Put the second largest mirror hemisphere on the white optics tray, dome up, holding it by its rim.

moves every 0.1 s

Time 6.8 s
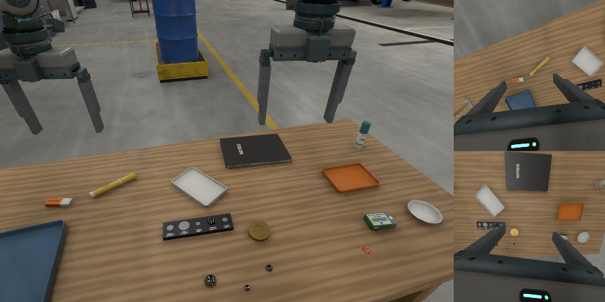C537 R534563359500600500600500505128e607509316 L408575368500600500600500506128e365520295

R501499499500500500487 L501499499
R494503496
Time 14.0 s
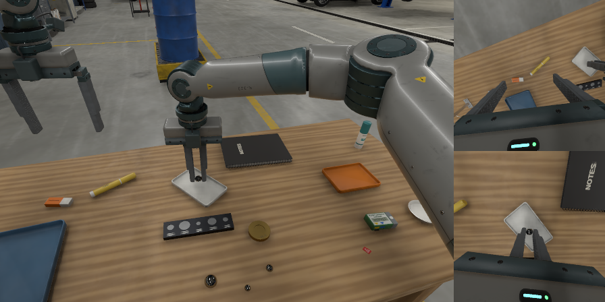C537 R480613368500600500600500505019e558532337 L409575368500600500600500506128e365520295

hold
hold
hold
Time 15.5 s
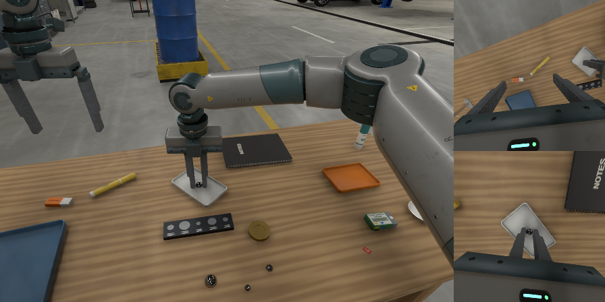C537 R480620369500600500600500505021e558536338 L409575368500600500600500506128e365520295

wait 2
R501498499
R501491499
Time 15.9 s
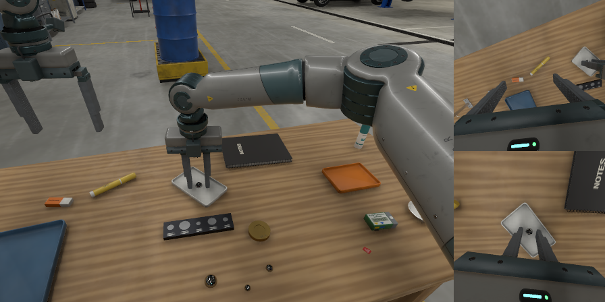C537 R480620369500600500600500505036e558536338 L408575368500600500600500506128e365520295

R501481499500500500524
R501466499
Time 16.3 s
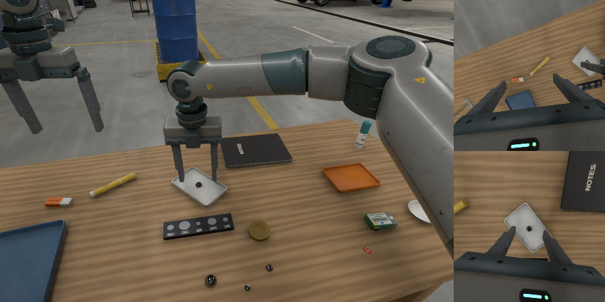C537 R480612369500600500600500505081e558531337 L408575368500600500600500506128e365520295

R501442499e498470492
R501450498e497476493
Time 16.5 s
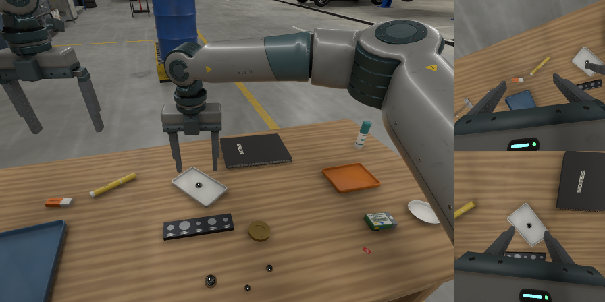C537 R480603369500600500600500505080e558526336 L408575368500600500600500506128e365520295

R501461498
R501476499
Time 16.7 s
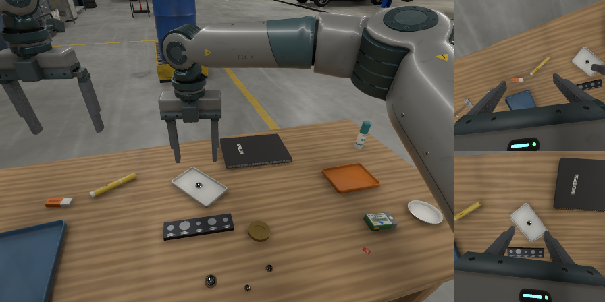C537 R480596369500600500600500505080e558523335 L408575368500600500600500506128e365520295

hold
hold
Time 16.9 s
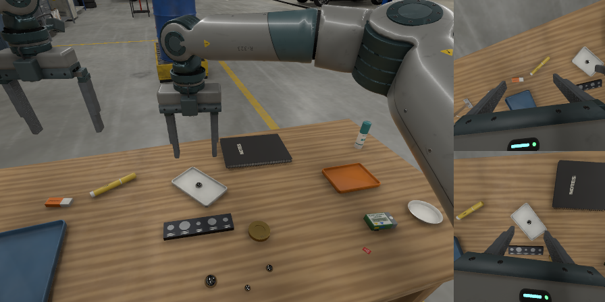C537 R480593369500600500600500505080e558521334 L408575368500600500600500506128e365520295

hold
hold
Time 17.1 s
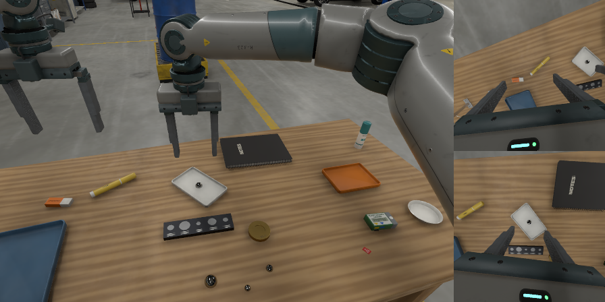C537 R480593369500600500600500505080e558521334 L408575368500600500600500506128e365520295

hold
hold
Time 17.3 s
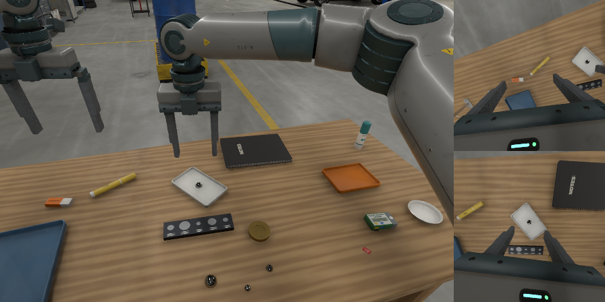C537 R480593369500600500600500505080e558521334 L409575368500600500600500506128e365520295

hold
hold
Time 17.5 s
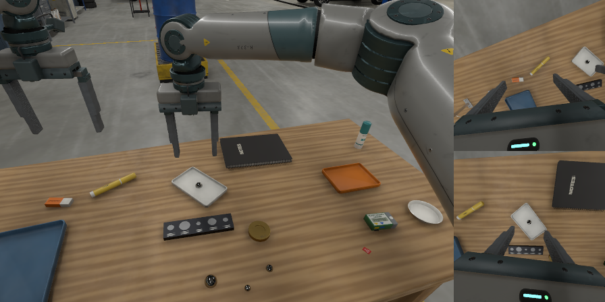C537 R480593369500600500600500505080e558521334 L409575368500600500600500506128e365520295

hold
hold
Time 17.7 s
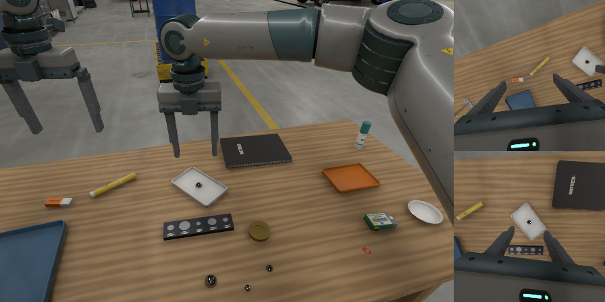C537 R480593369500600500600500505080e558521334 L409575368500600500600500506128e365520295

done
